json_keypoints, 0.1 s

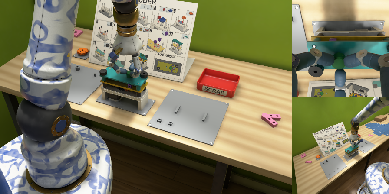R 453 -40 125, 1 1 -100, 60 80 1, 18, tips 0 -19 133, 13 7 132, -15 8 132. Base. Camera -343 -363 694, 75 25 -62, 31 -95 -1
{"arm": {"points": [452.2, -40.9, 244.9, 441.7, -55.1, 124.8, 464.5, -25.0, 125.1], "thumb": [0.0, -19.0, 132.8], "index": [12.8, 7.2, 132.3], "middle": [-14.8, 8.3, 132.2]}, "base": [0.0, 0.0, 0.000]}

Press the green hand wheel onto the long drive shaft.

{"arm": {"points": [452.2, -40.9, 243.0, 446.2, -49.3, 122.9, 460.2, -30.9, 123.2], "thumb": [0.0, -12.0, 127.9], "index": [5.8, 3.2, 127.3], "middle": [-7.8, 1.3, 126.2]}, "base": [0.2, 0.0, 0.000]}
